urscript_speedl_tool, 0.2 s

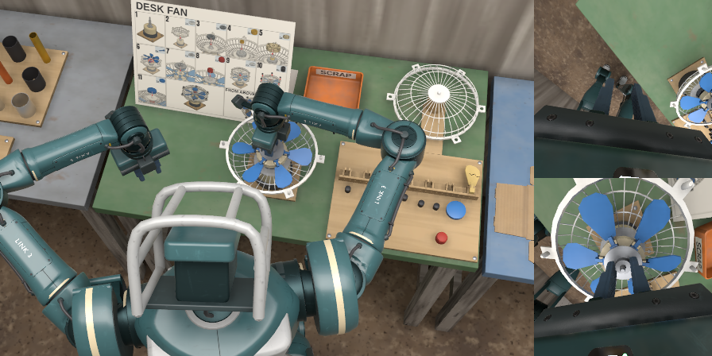R -42 1434 768, 0 100 1, 36 -1 93, 23. L -314 1346 663, -1 100 1, 88 0 47, 29. Base. Camera 1574, -3 90 43, 100 4 0

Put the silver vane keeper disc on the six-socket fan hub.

speedl(in_tool([0.000, 0.000, 0.005, 0.00, 0.00, 0.00]), a=5) # right
rq_move(254) # right
speedl(in_tool([0.000, 0.000, 0.000, 0.00, 0.00, 0.00]), a=5) # left
rq_move(187) # left
set_base([0.000, 0.000, 0.00])
